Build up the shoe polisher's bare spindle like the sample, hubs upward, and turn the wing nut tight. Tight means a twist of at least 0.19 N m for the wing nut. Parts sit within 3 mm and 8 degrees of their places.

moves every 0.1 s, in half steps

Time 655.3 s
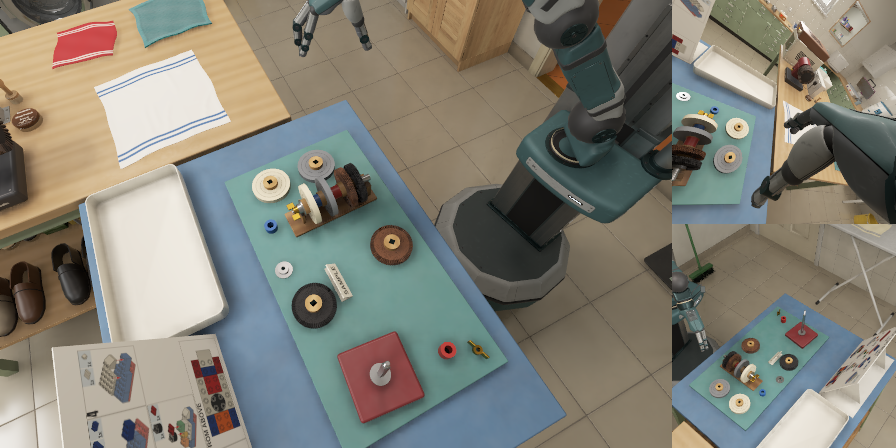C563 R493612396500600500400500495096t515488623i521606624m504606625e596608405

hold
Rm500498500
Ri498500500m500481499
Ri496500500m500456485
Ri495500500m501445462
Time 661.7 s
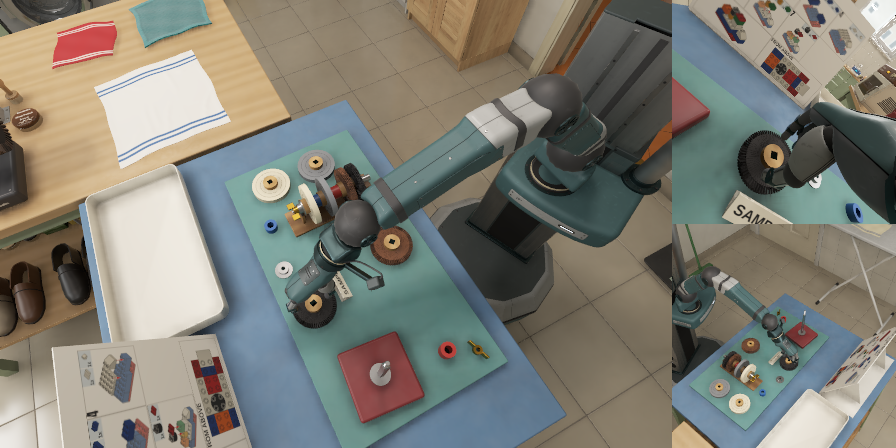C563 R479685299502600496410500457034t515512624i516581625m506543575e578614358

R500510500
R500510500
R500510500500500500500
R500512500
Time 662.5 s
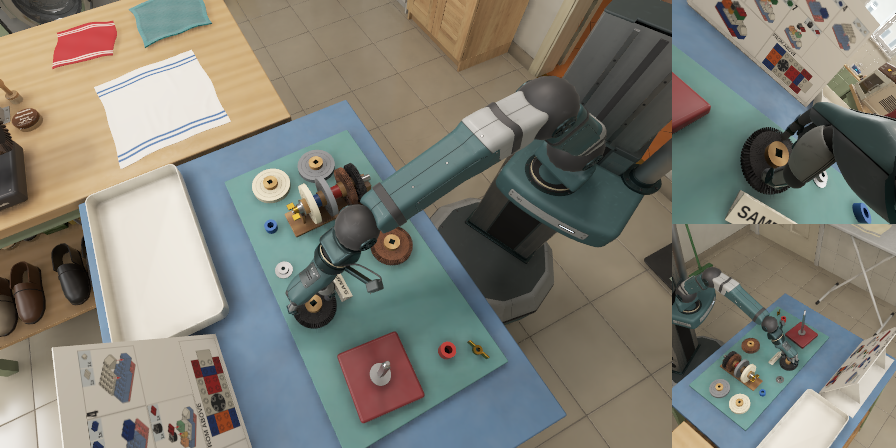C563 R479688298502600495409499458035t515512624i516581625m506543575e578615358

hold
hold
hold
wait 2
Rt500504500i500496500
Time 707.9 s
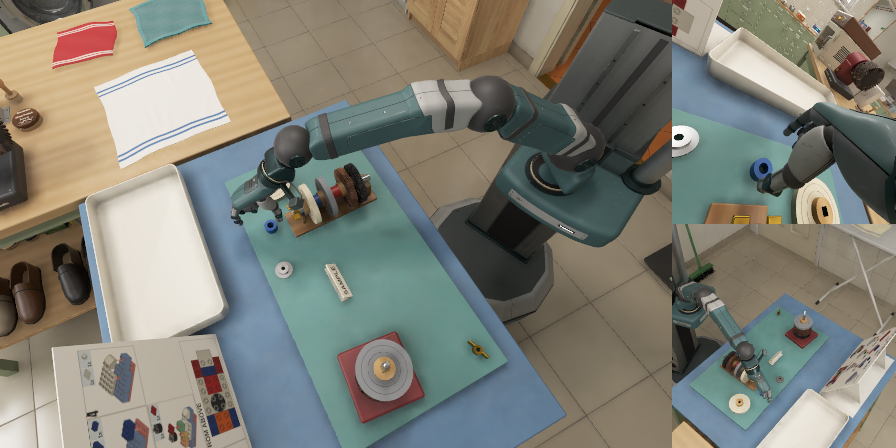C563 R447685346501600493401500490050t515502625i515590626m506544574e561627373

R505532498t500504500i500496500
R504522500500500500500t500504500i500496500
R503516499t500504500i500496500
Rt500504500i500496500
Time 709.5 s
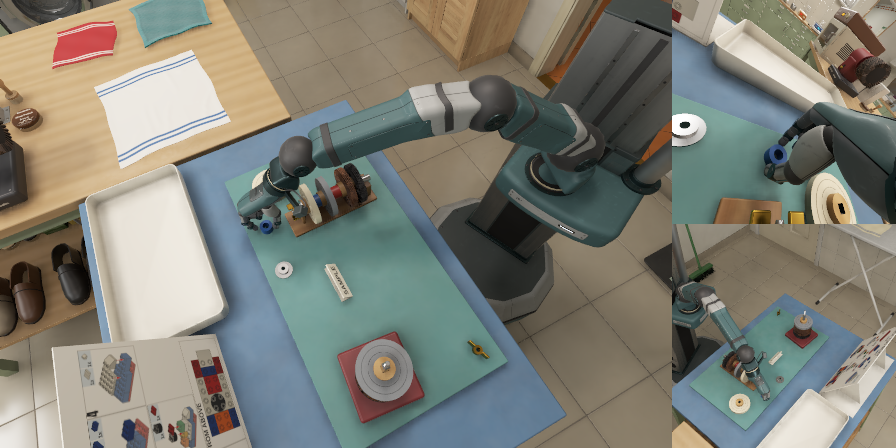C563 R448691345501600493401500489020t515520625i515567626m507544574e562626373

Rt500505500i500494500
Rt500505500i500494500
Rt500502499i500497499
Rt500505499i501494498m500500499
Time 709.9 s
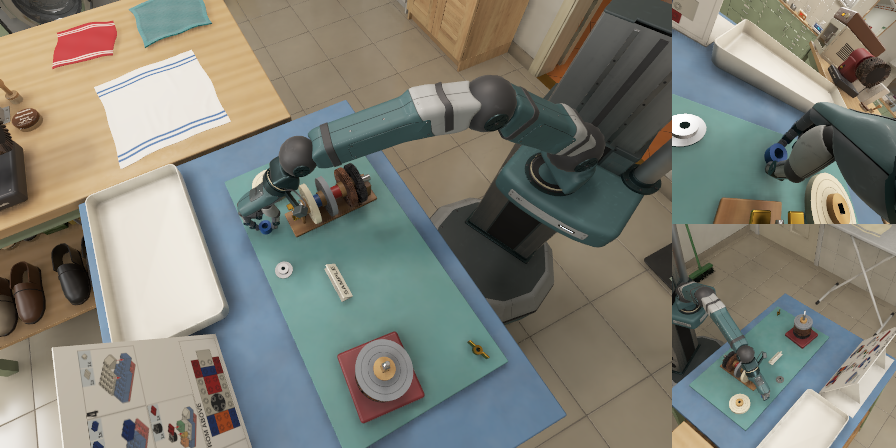C563 R448691345501600493401500489015t515523625i515563626m507544574e562626373

Rt501510498i502491497m500500497
Rt501511498i502491497
R500500500496506500500t501509499i501493498m500500497
R499500502491512500500t501507499m500500497
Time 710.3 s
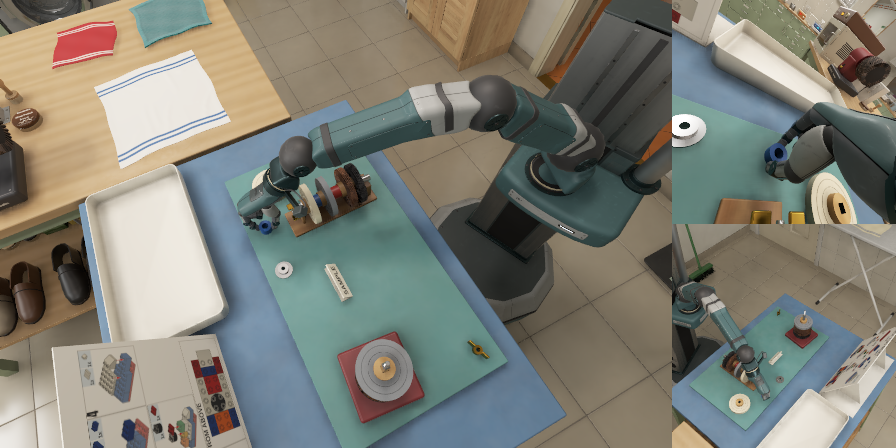C563 R448691345501600492400500491014t515523624i516562625m507544571e562626373

R496500503485522499500t501506499i500495499m500500497
R494500504478530500500t501505499m500500497
R493502505474534503500m500500497
R496502504471534503500i501495499
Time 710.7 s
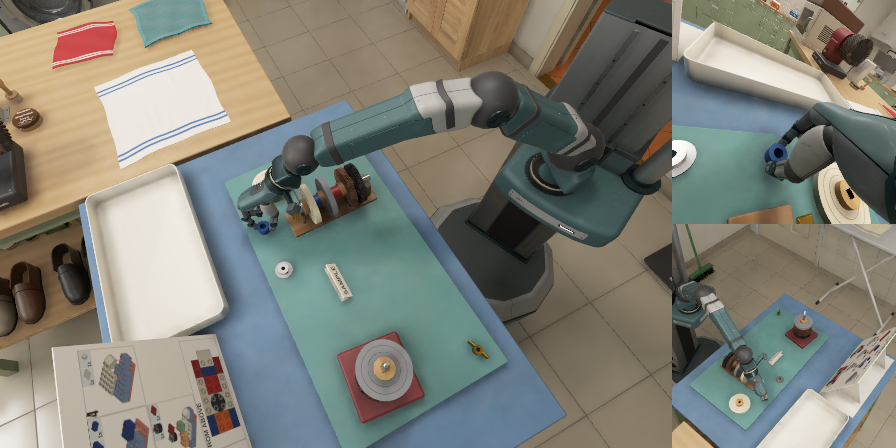C563 R446691346497597477401500511015t515523625i515562626m507544567e563625374

R496502504470534505500t500505499m500500499
R496502504472530506500i500496499
R496502503479522505500m500500501
R497502501487512504500t500504499
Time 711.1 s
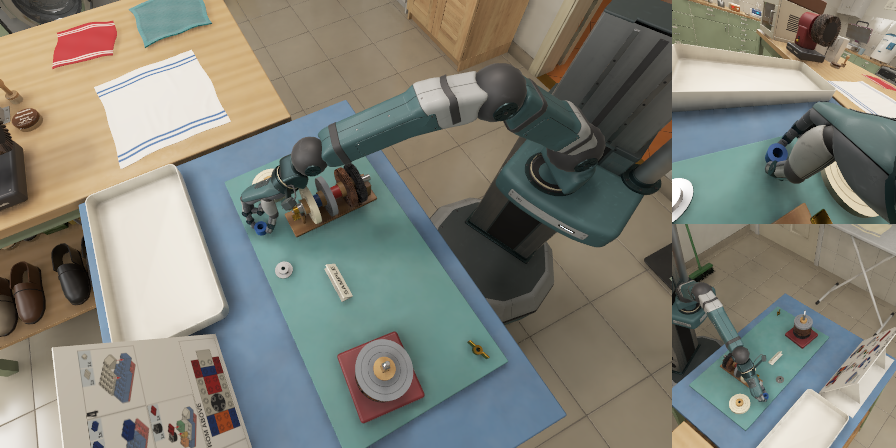C563 R445691346486591460405500533015t515523624i515562626m507544566e565622375

R497500501494506504500
R499500502
hold
Rm500500501
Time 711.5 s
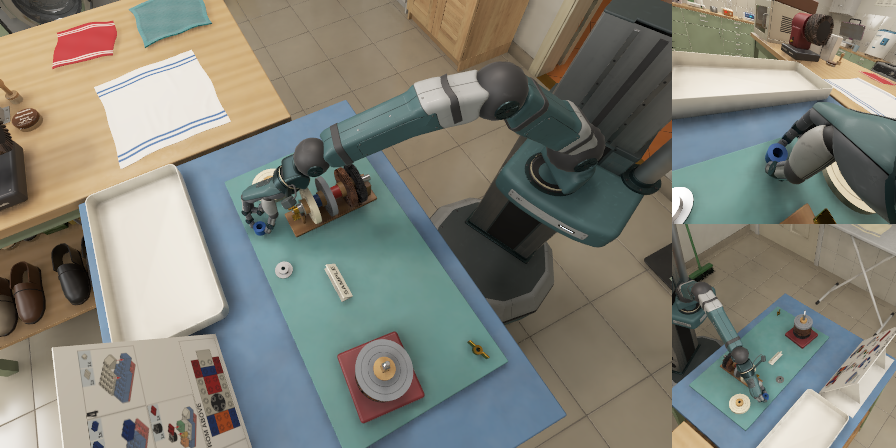C563 R445691346484589458406500535015t515523624i515562626m507544567e565621376

Rt500506499i501495498
Rt501511498i502490497
R501500498t501517496i502485495m500500498
R504490496m500500497
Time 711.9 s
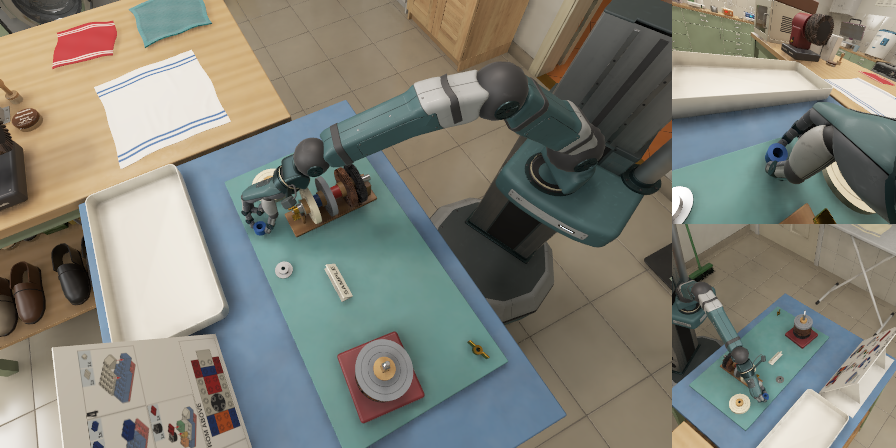C563 R445691346484589458406500535014t515523624i516561625m507544567e565621375

R511478488500498500500t501517496i502485495
R523458472501494498500m500501497
R537440454501492498500
R552432437500488500500
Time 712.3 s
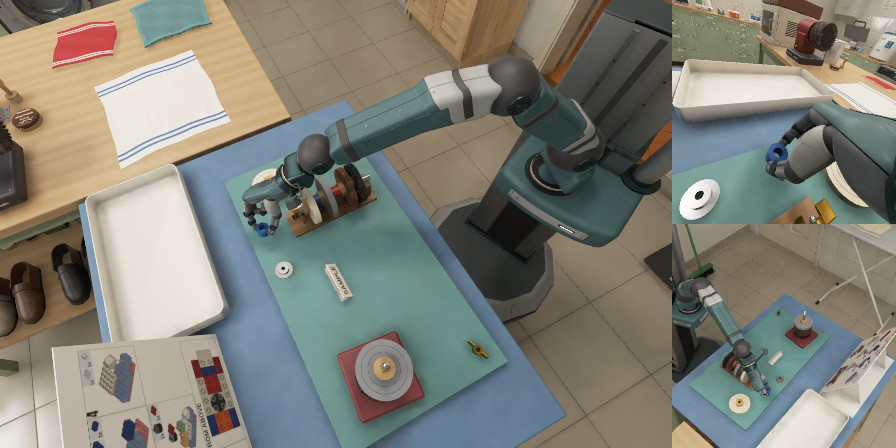C563 R448684341486590458405500533014t515524624i515561625m507544564e570617374

R559430427502486501500
R565434421503484499500
R568436415503482499500
R568438414503482499500
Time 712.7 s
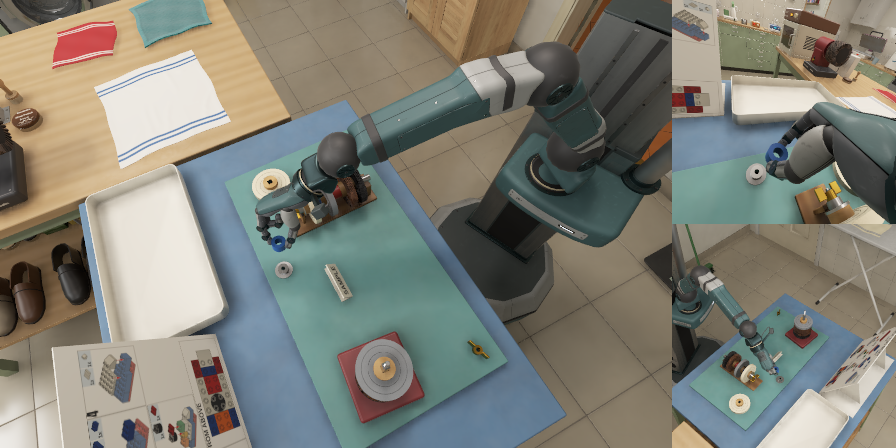C563 R463668324491590458402499520014t515524624i515561625m507545563e580608371

R569440412501482498500
R569442412501482498500
R570444410503480499500
R572446411503480499500
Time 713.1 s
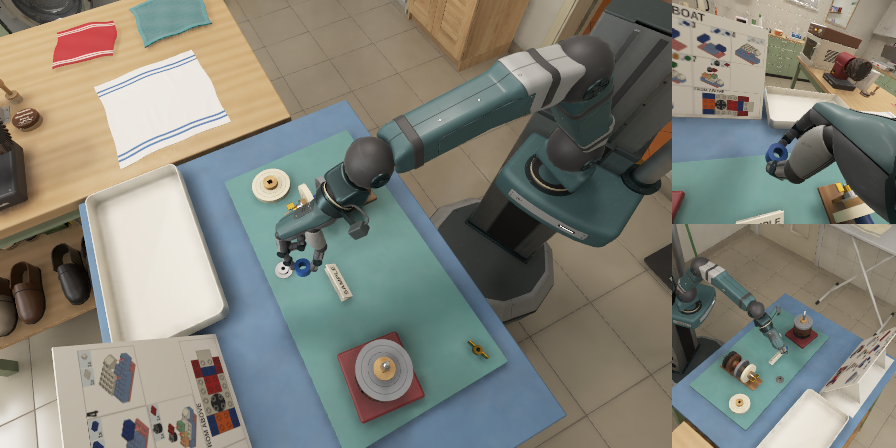C563 R478656306497591458400500506014t515524624i515561625m507545563e588604367

R573448409501480498500
R574450407500480500500
R574452407502478501500
R574456407503478499500
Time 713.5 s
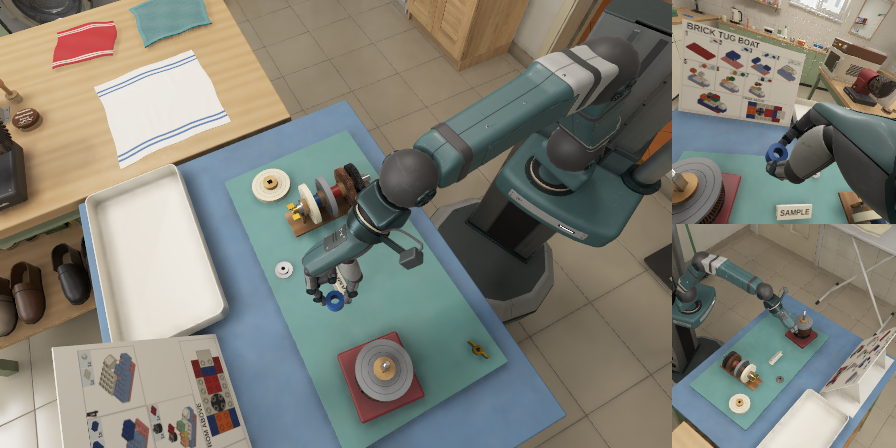C563 R494645287503591459400500491014t515524624i515561625m507545563e594602363

R574460407501480498500
R568470414500482500500
R561482423500482500500
R544492444500488500500
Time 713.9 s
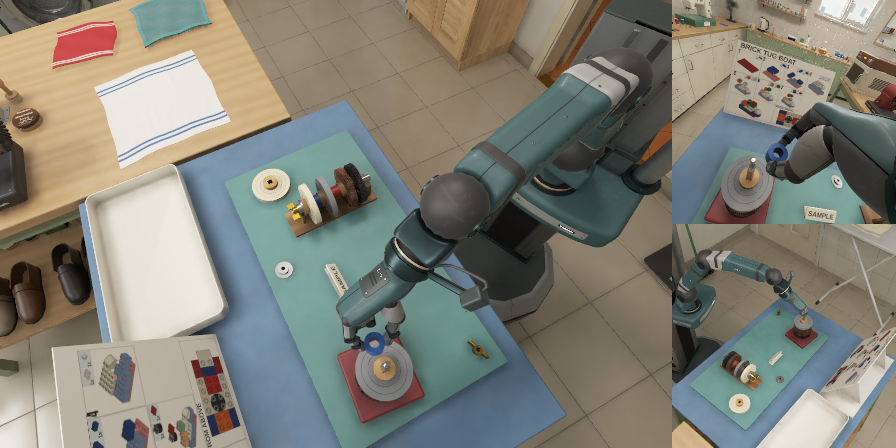C563 R508638269509592461403500477014t515524624i515561625m507545563e597603358

R529498465500492500500
R514500485
hold
hold
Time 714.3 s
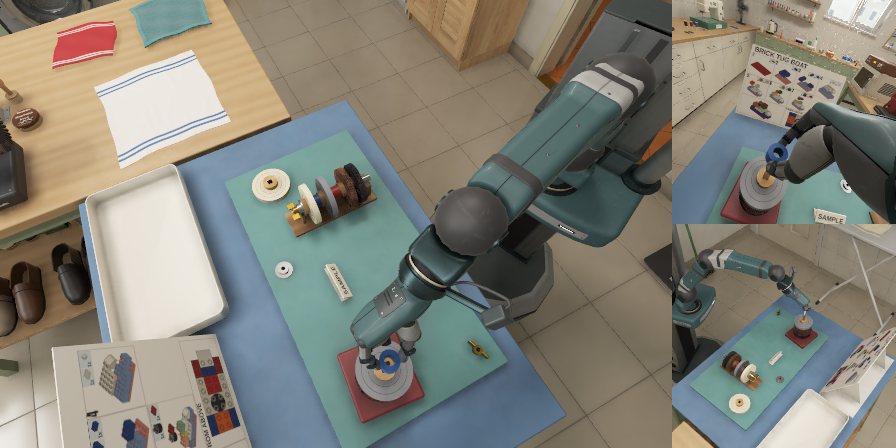C563 R512638265511592462404500473014t515524624i515561625m507545563e597603356

hold
R500504500
R498510499
R498520499
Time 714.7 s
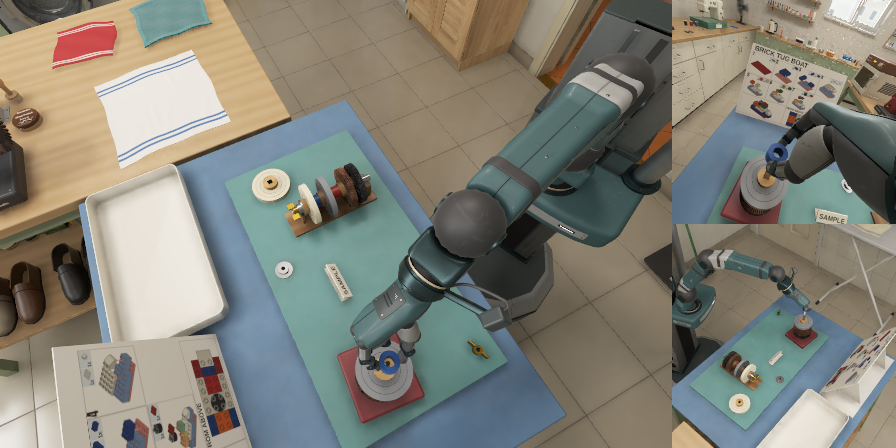C563 R512639265511592462404500473014t515524624i515561625m507545563e597603356

R498528499
R500532500
R500534500
R500536500
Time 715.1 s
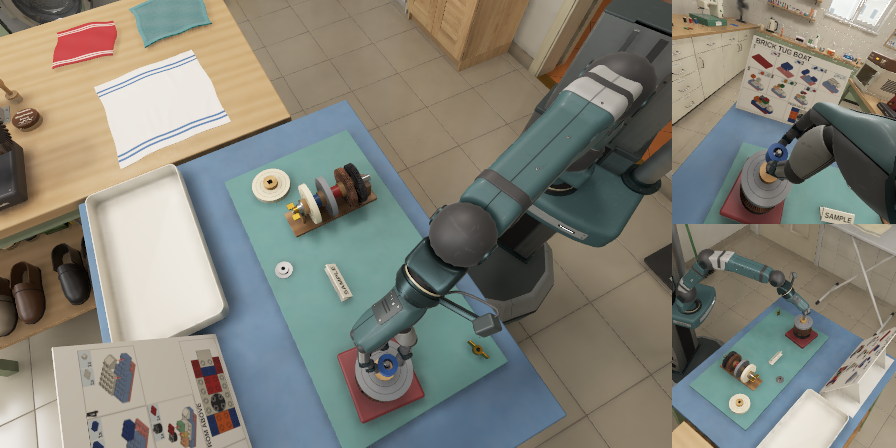C563 R512647264511592462404500473014t515524624i515561625m507545563e597603356

R499538502
R499544502
R500548500
R500536500
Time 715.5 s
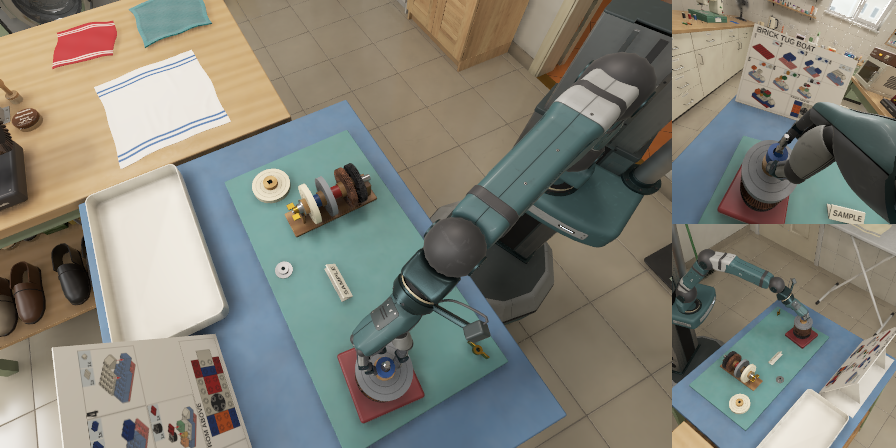C563 R512656264511592462404500473014t515524624i515561625m507545563e597603356

R500520500
R500508500
Rt503516497
hold
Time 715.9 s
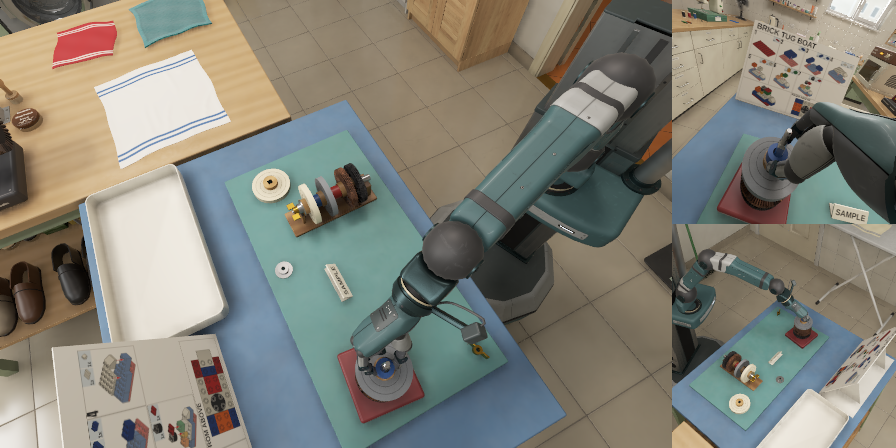C563 R512658265511592462404500473014t515524624i515561625m507545563e597603356

hold
R495494509500502500500t502512497i502488496
R489484521500504500500t500504499i500496499
R476472546502506501500t499499500i500501500
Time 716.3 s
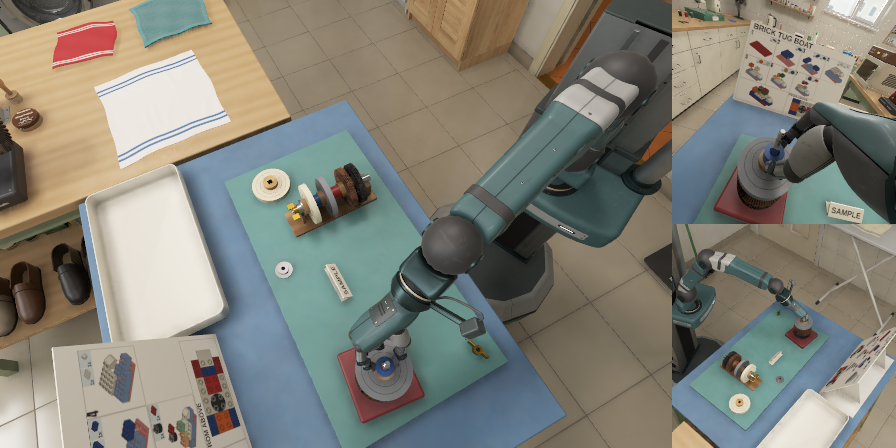C563 R510656267510592462403500475014t517524624i516560625m507545563e597603357

R462462570505508503500t498498500i500504500
R450466589510506503500t499491500i499514500m500500502
R444474597514504503500t499481500i499524500
R438480605516504504500t500484500i500522500m499499507
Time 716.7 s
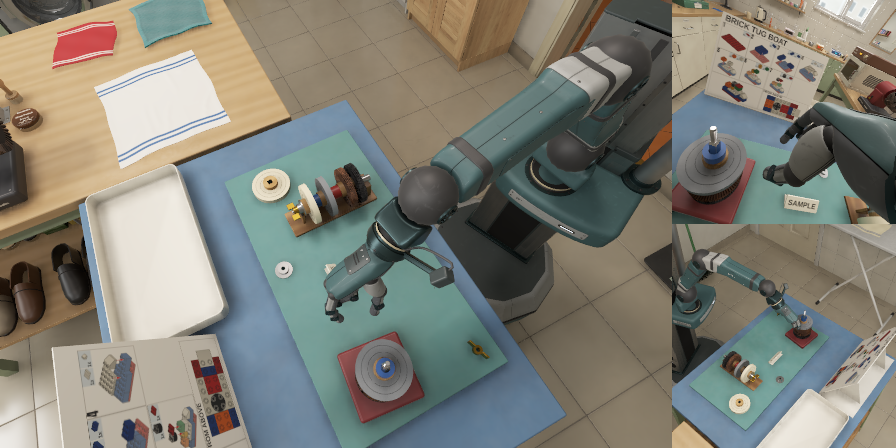C563 R499649287506595469402500479035t515512625i515578625m507545565e597601363

R436486609516502504500t500490500m499498508
R436494609517502502500m500499507
R436500609517502502500m500500504
R434506608518500505500
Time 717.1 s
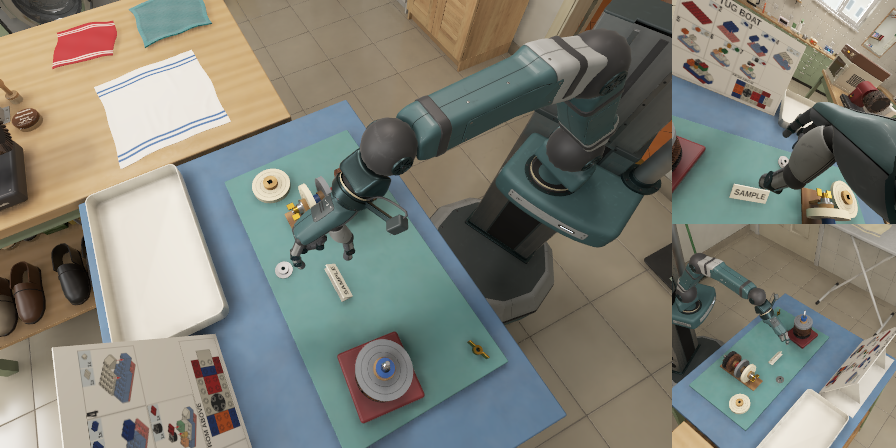C563 R486648310504598480402500481044t515506625i515587625m506543573e592602368

R434512608518498505500m500500501
R436518609518498505500m500500501
R437520607516498504500
R438526605516498504500
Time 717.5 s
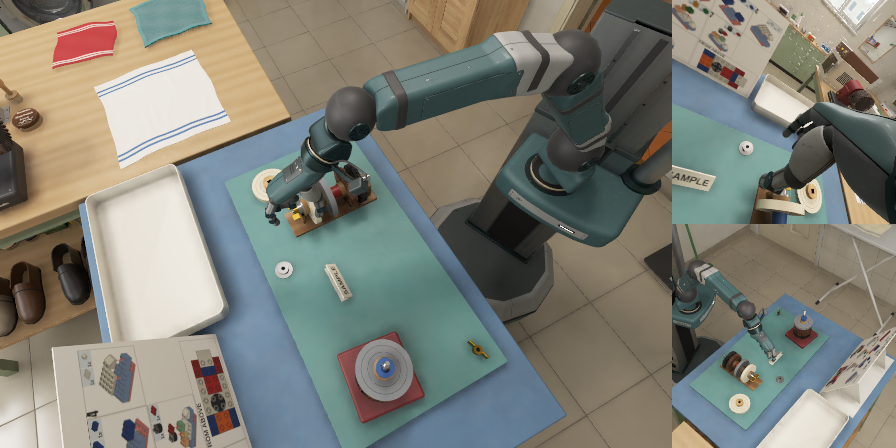C563 R472652333501600493402500479045t515506625i515587625m506543574e585605372

R438532605516496504500
R438538605518494505500
R441544603518494505500
R443552599516494504500
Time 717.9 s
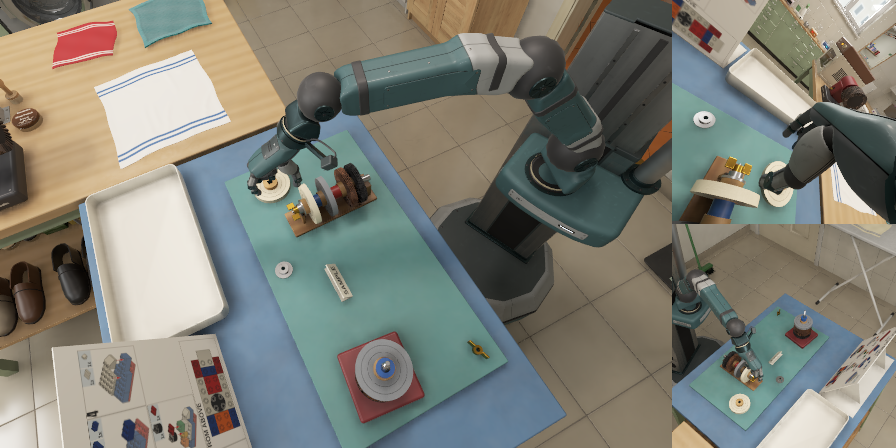C563 R459661355499600506403500475045t515506625i515587625m506543574e576611377

R446558594515494505500
R455562580515494505500
R465560565512494504500
R477548542507496504500
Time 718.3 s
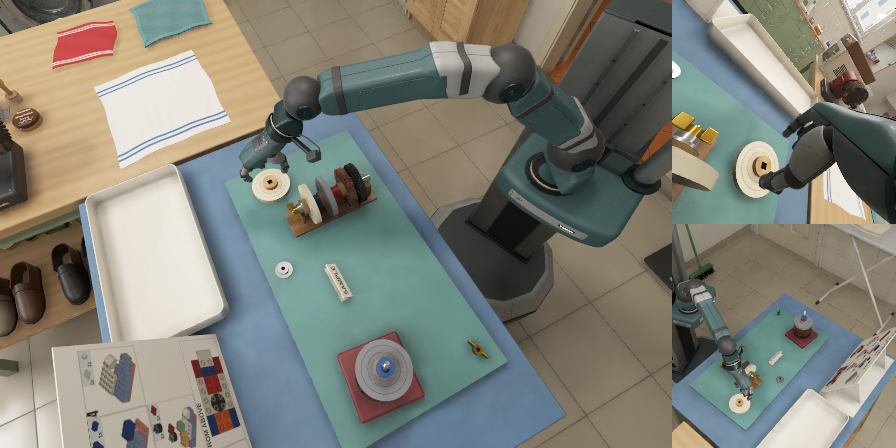C563 R450674371496599515404501471045t515506625i515587625m506543574e568617381

R488532523504498502500
R496514512
hold
hold
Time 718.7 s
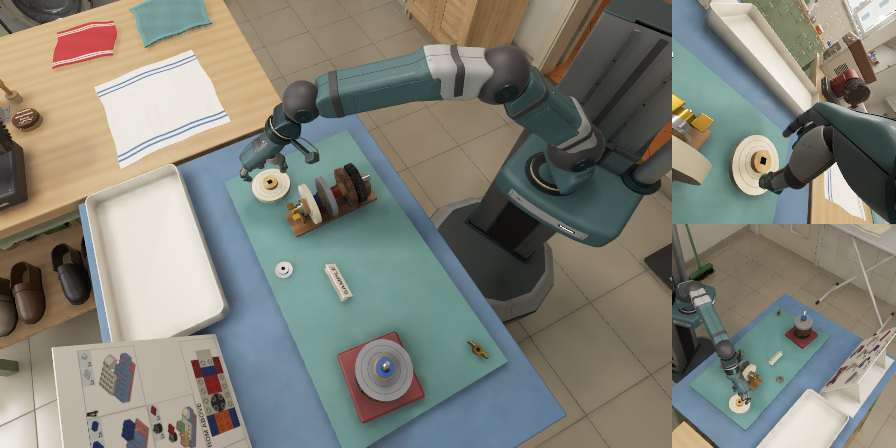C563 R449677373495599516404500471045t515506625i515587625m506543574e567619382

hold
R500506500t500504500i500494500
R499516502500502500500
R497530505498504499500i500494500
R498538508498504499500t500503500i500495500
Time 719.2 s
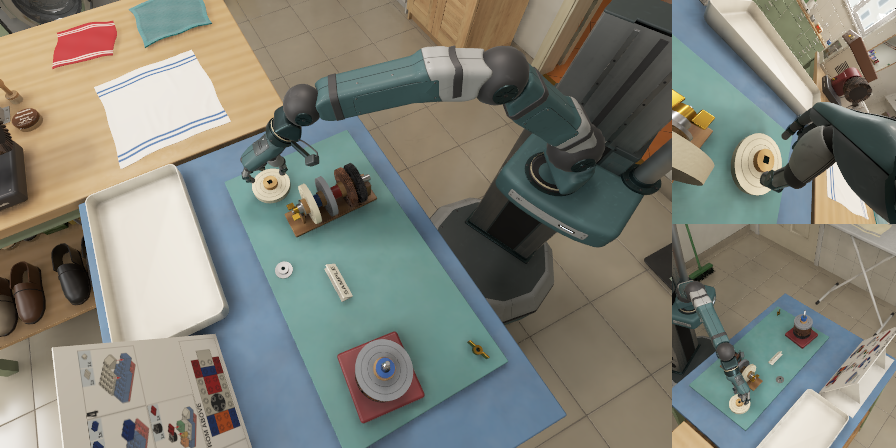C563 R449680373496599516404500472038t515509625i515582625m506543574e566619383

R498538508t500503500i500495500
R499532506500502500500t500503500i500495500
R498520504t501504500i500495500
R499512502i500496500
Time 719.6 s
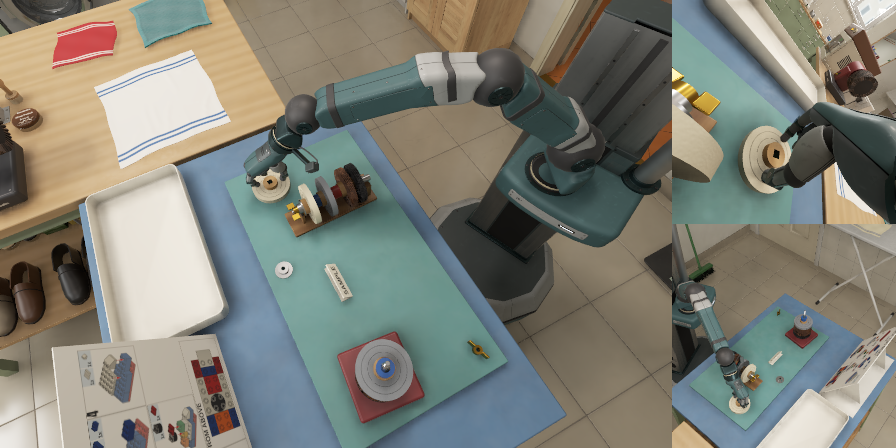C563 R449687375496599515404500473032t515512625i515576625m506543574e565621383

Rt500504500i500496500
Rt500504500i500496500
Rt500505500i500496500
R501500498497502501500t500505500i500496500
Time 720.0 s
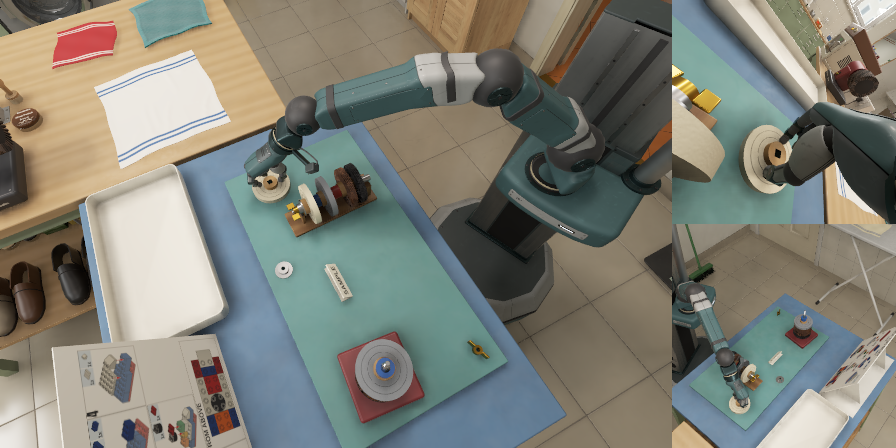C563 R449688375496599515404500473025t515517625i515571625m506543574e565621383

R500500500496508500500t500505500i500496500
R499500502490514497500t500505500i500496500
R498500504484524496500t500501500i499500500
R499500506477534497500t500504499i500497499m500500499
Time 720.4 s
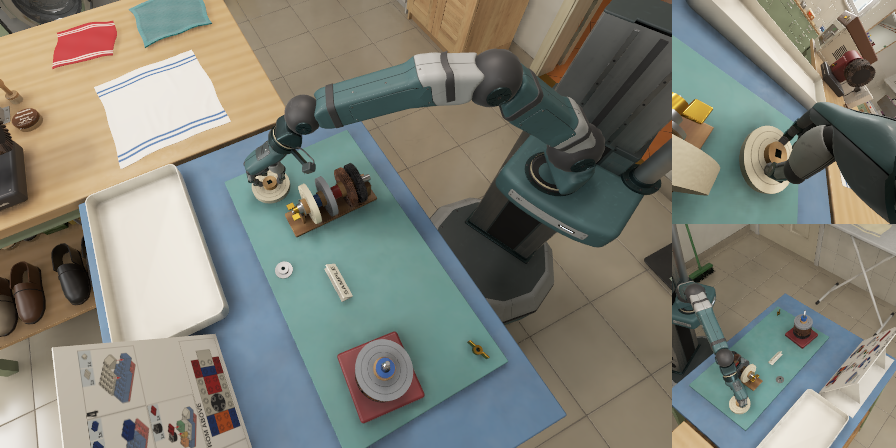C563 R449688375499600508401500484020t515520625i515569626m506543574e564621384

R501500507471540499500m500500497
R501500507470542501500t500505499i501495499
R501500507470542503500m500500497
R504500506469542504500m500500497
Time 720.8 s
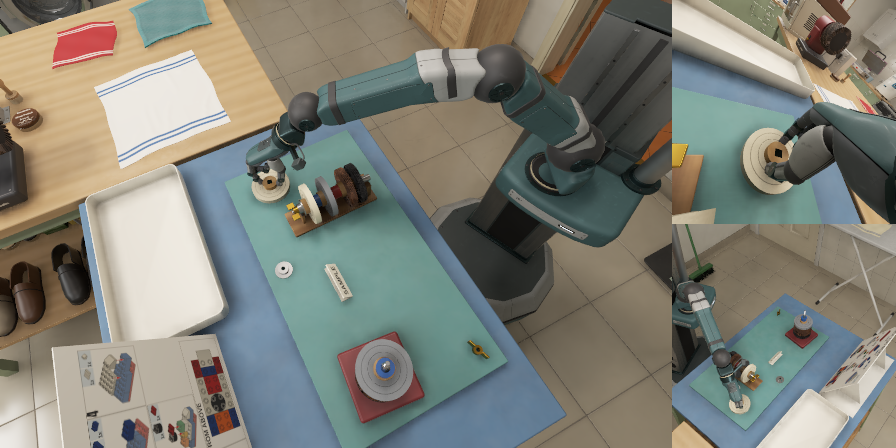C563 R449688375498599489401500511019t515521624i515568625m506543572e566620385

R504500506467542508500
R504502506468540511500
R506502505469538513500
R506502505467536517500
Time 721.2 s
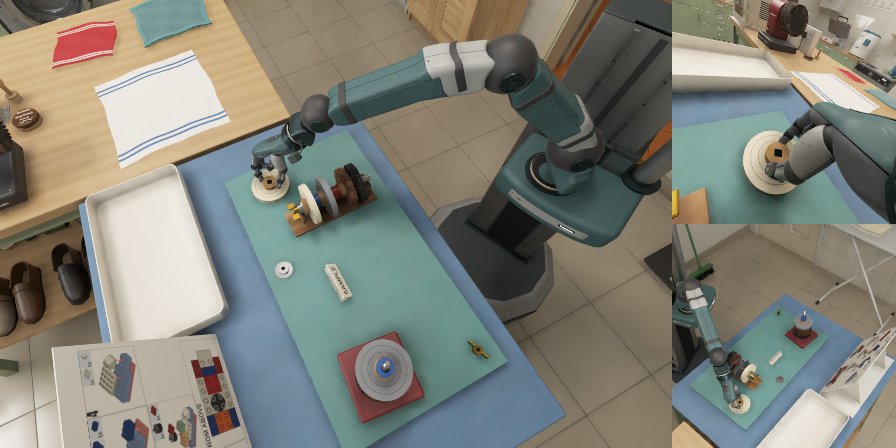C563 R449688376483592465410500544019t515521624i516568625m506543569e570615386

R506504505466534519500
R506504505467532521500
R506504505467528526500
R505506503469524525500
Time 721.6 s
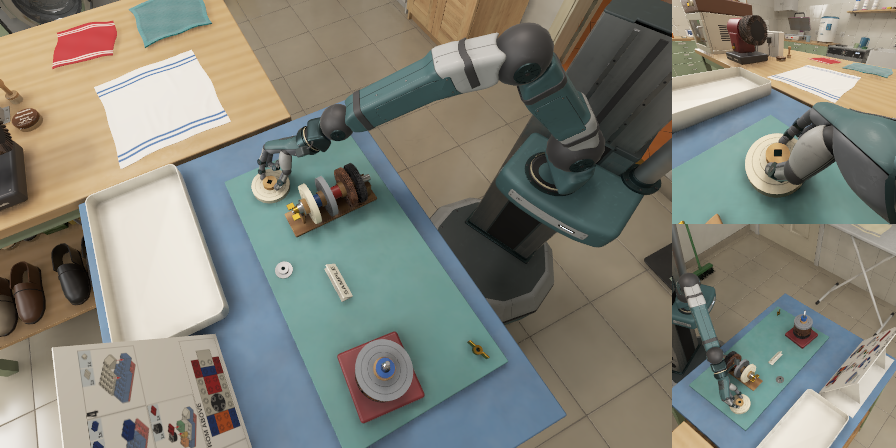C563 R449688376459577451423500564019t515521624i516568625m506543569e574611386

R504506502477516520500
R504502502487510513500
R502502501492504507500
hold
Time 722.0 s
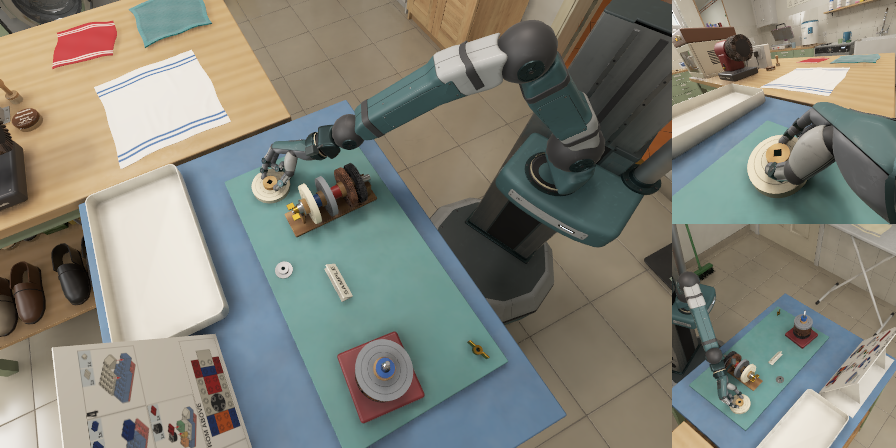C563 R450688376447565446429500570019t515521624i516568625m506543569e575611386

R500500500500500500500
hold
Rt501506499i500494499
Rt501511498i501489497m500501499
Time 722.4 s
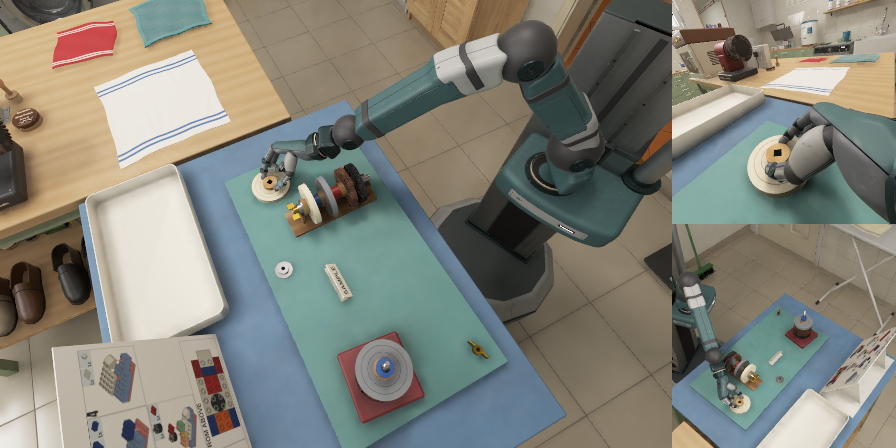C563 R450688376447565446429500570019t515521624i515568625m506543569e575611386

R500498500t502516497i502484496m500500497
R501488498i502484496
R502472496m500500497
R506444488500498500500m500500497
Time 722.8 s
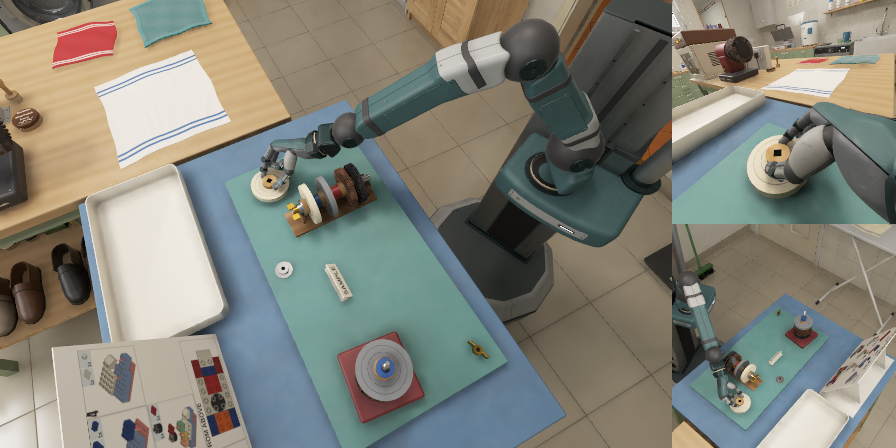C563 R450686376447565446429500570018t516522624i515567625m506544566e576609386

R514420476500496500500m500501498
R523404458500492500500
R532402442501490498500
R539410428501486498500
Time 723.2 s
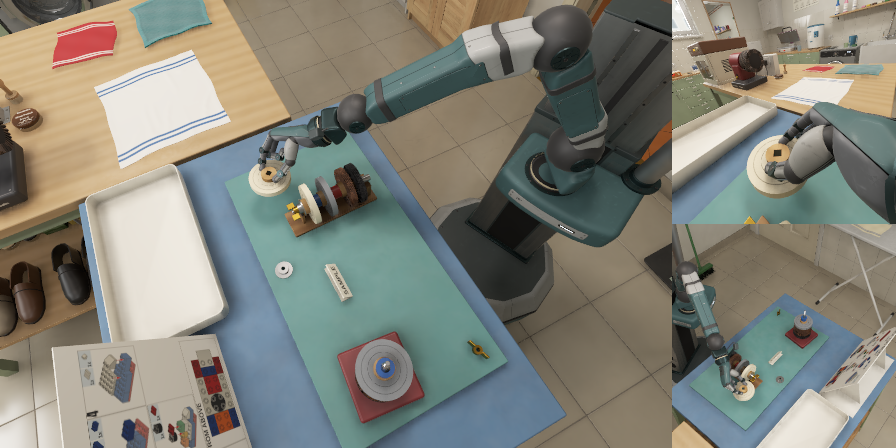C563 R454667367450565443425500567019t516522624i515567625m506544564e586603384

R547418416501484498500m500501499
R551428409500484500500
R552438403500482500500
R554446397501480498500
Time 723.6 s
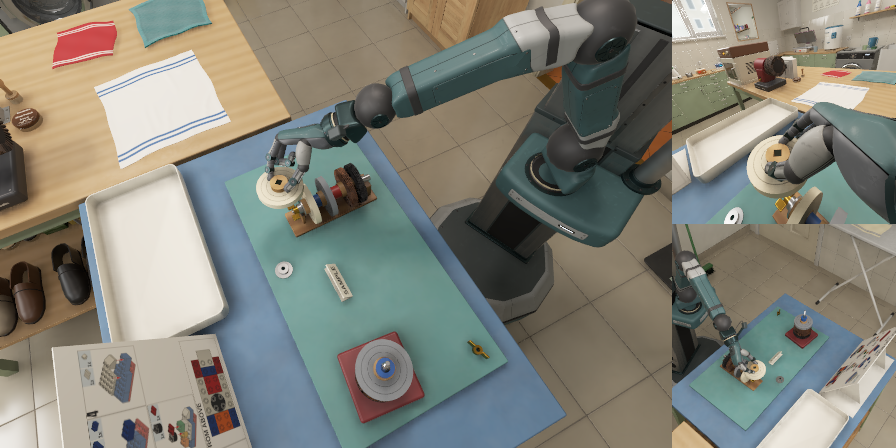C563 R465651349457566438418500557019t516522624i515567625m506545563e597597381

R555452396501480498500
R559458393500478500500
R560462391500478500500t500516497
R558466390501478498500
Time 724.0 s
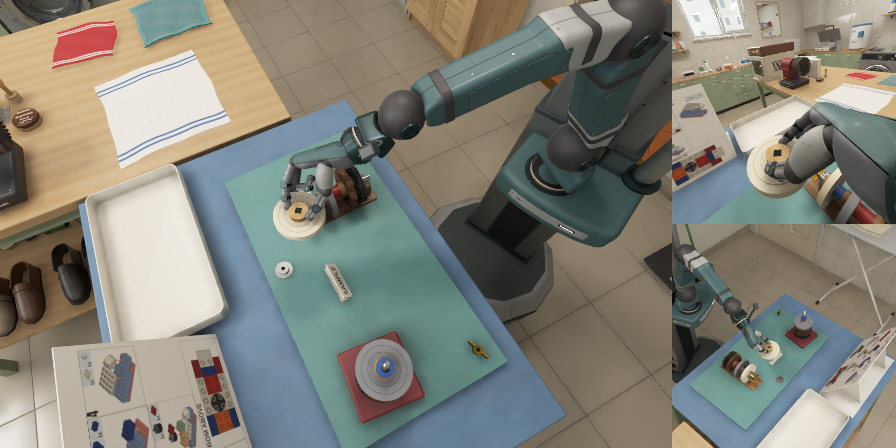C563 R478641327467566433410500544019t516522624i515567625m506545563e605595379

R559470389501478498500
R560476387500476500500
R561478388500476500500
R561480388500476500500
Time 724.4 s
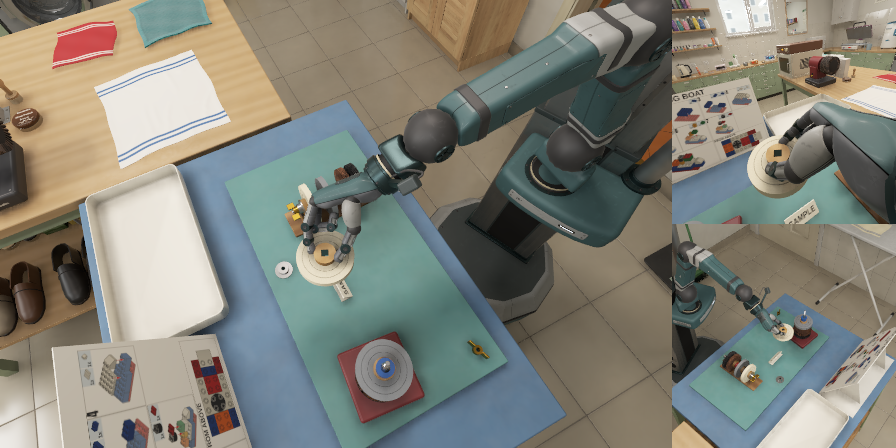C563 R491636303479567429404500529019t515522625i515567625m506545563e608594375

R562484386500476500500
R562490386501478498500
R561496389501478498500
R556502398500480500500
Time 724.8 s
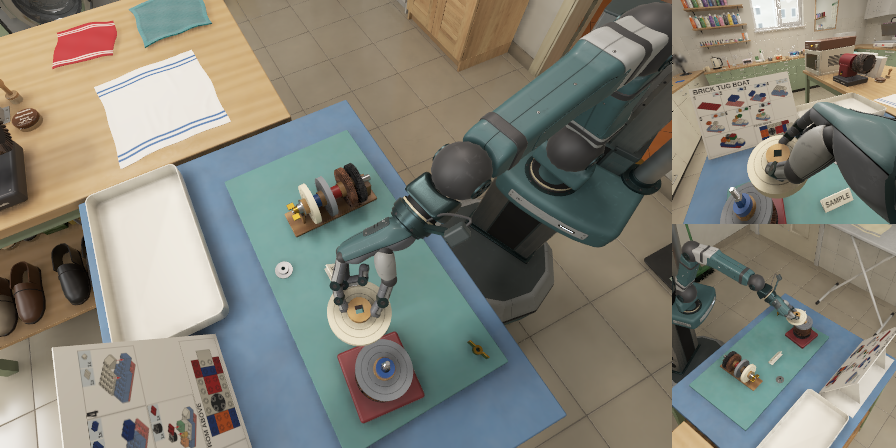C563 R504633280491568427401500512019t515522625i515567625m506545563e608595370

R550506411500482500500
R537508436500488500500
R522508462500492500500
R511504483
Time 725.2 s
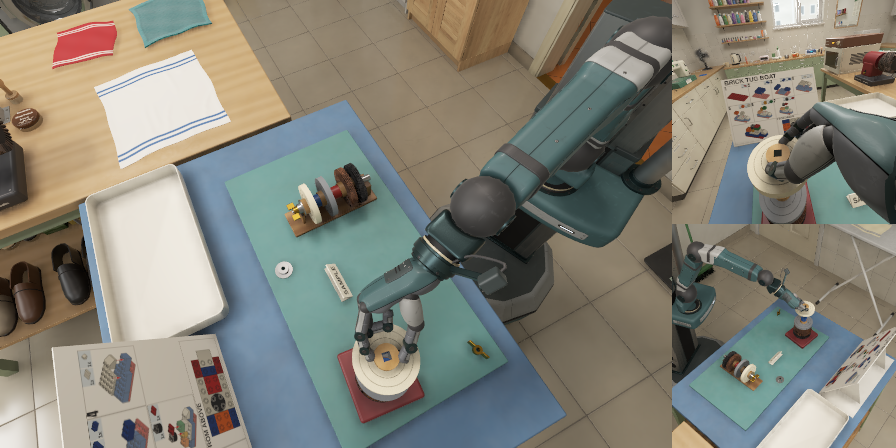C563 R512635266498569427400500503019t515522625i515567625m506545563e607596365

hold
hold
hold
R500504500
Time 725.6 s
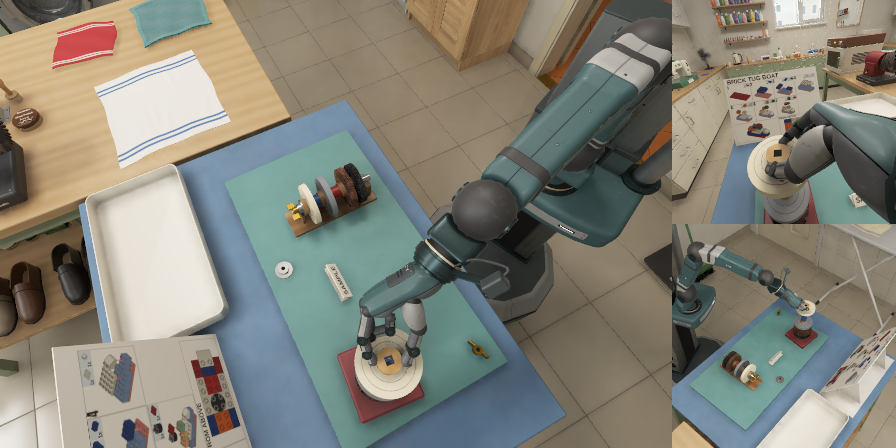C563 R512635265498568427400500502019t515522625i515567625m506545563e607597365

R500510500
R500518500
R500524500
R500528500
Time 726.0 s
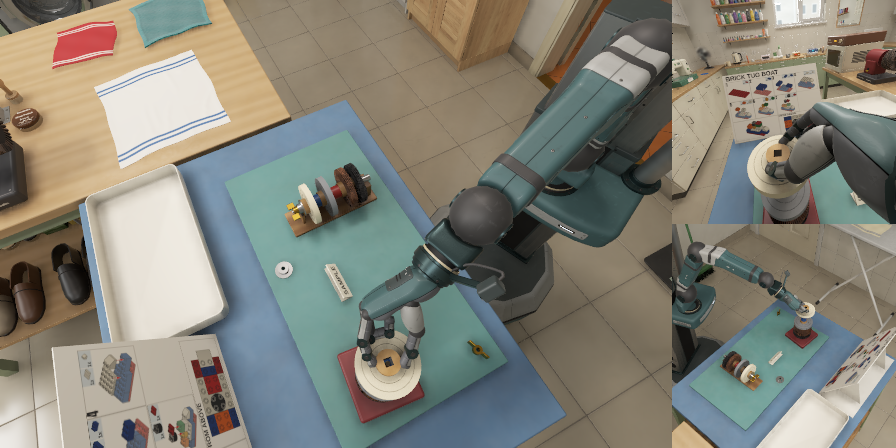C563 R512639265498568427400500502019t515522625i515567625m506545563e606597365

R500530500
R500530500
R500530500
R500532500
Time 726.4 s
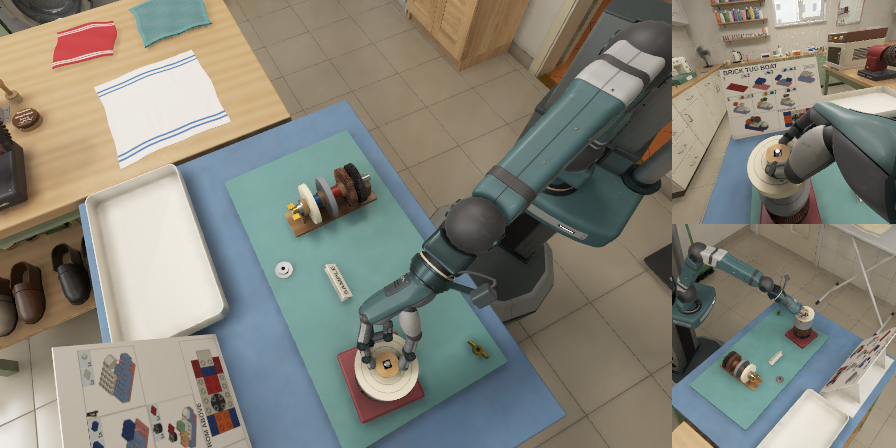C563 R512646265498568427400500502019t515522625i515567625m506545563e606597364

R500530500
R499522502
R499514502
hold
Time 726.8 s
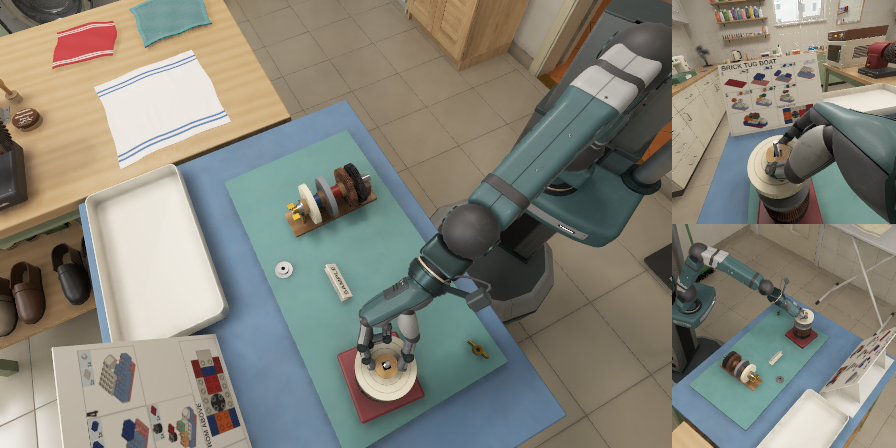C563 R512650265498568427400500502019t515522625i515567625m506545563e605597364

hold
R500500500
hold
R499500502t502512497i502488497
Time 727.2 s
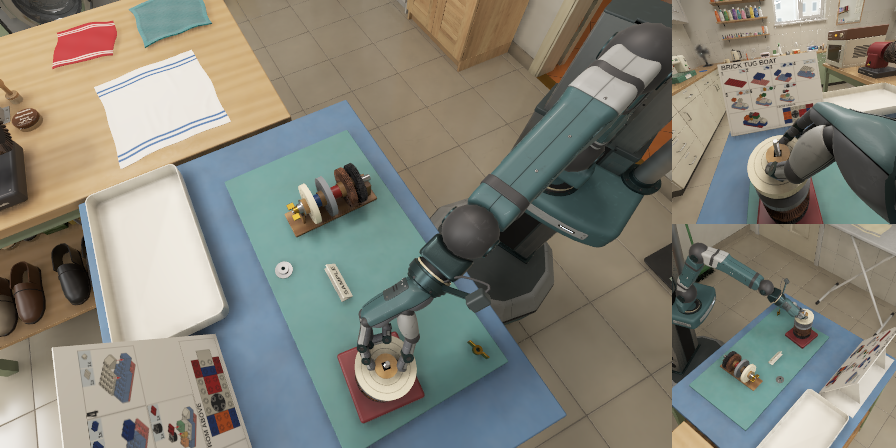C563 R512651265498568427400500502019t515522625i515567625m506545563e605597364

R497494510500502500500t501504499i501496499
R494488524500504500500t500499500i500501500
R484484550500508500500t499497500i499503500
R469486574503512499500t499496500i499506500
